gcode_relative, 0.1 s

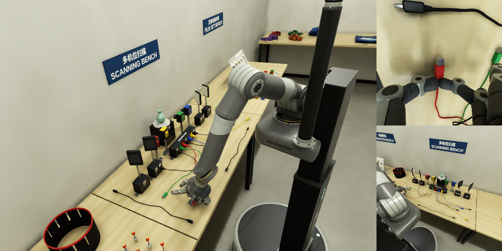R 303 450 21, 35 -6 -94, 92 22 33, 0, tips 0 -12 158, 30 107 171, 0 8 161, -30 94 176. Base. Camera -272 1027 956, 60 -60 -52, -74 -67 -8

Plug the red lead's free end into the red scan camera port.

G91 G1 X0.1 Y-0.8 Z-1.7
M100 (thumb) 0.0 -5.8 3.1
M100 (index) 0.0 4.1 -3.1
M100 (middle) 0.0 9.1 5.2
M100 (ring) 0.0 7.7 -3.6
